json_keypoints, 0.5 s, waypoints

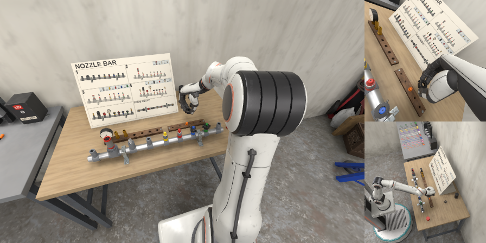R 650 -87 132, 2 -1 -100, 88 48 1, 22, tips 22 43 176, 34 87 178, 9 85 178, -14 60 79, -31 59 72. Base. Camera 21 133 681, 69 -20 -70, -28 -96 0
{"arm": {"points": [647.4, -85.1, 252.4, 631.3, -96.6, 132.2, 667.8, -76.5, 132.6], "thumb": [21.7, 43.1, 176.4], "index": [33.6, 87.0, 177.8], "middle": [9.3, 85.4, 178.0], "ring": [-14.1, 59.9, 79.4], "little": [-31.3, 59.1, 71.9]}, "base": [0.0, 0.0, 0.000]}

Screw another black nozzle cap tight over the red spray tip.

{"arm": {"points": [554.0, -17.3, 274.2, 544.5, -27.1, 154.2, 563.5, -8.2, 154.2], "thumb": [22.5, 56.1, 173.0], "index": [32.8, 82.0, 176.3], "middle": [9.0, 78.7, 175.2], "ring": [-14.3, 60.2, 79.2], "little": [-30.9, 59.0, 71.8]}}
